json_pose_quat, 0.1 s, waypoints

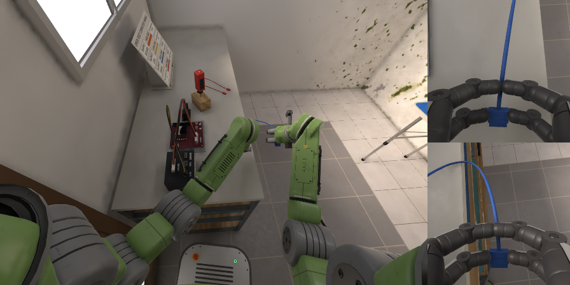R 595 -233 973, 52 3 -85, 7 -100 0, 0, tips 19 -9 129, 18 0 130, -18 17 130, -18 -18 131. L 553 -50 933, 38 2 -93, 8 -100 0, 0, tips 18 10 131, 18 -5 131, -18 -18 129, -18 18 130. Base. Camera 104 5 1589, 58 5 -81, 9 -100 0
{"right": {"position": [0.595, -0.233, 0.973], "rotation": [0.008, -0.961, -0.034, -0.273], "gripper": 0.000, "thumb": [0.019, -0.009, 0.129], "index": [0.018, 0.000, 0.130], "middle": [-0.018, 0.017, 0.130], "ring": [-0.018, -0.018, 0.131]}, "left": {"position": [0.553, -0.050, 0.933], "rotation": [0.005, -0.981, -0.038, -0.191], "gripper": 0.000, "thumb": [0.018, 0.010, 0.131], "index": [0.018, -0.005, 0.131], "middle": [-0.018, -0.018, 0.129], "ring": [-0.018, 0.018, 0.130]}, "base": [0.000, 0.000, 0.000]}

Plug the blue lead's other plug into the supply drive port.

{"right": {"position": [0.579, -0.233, 0.994], "rotation": [-0.020, -0.912, 0.041, -0.408], "thumb": [0.019, 0.008, 0.117], "index": [0.018, -0.026, 0.106], "middle": [-0.018, -0.011, 0.110], "ring": [-0.018, 0.011, 0.110]}, "left": {"position": [0.554, -0.038, 0.957], "rotation": [0.000, -0.941, 0.006, -0.338], "thumb": [0.018, -0.009, 0.115], "index": [0.018, 0.024, 0.105], "middle": [-0.018, 0.010, 0.111], "ring": [-0.018, -0.010, 0.110]}}
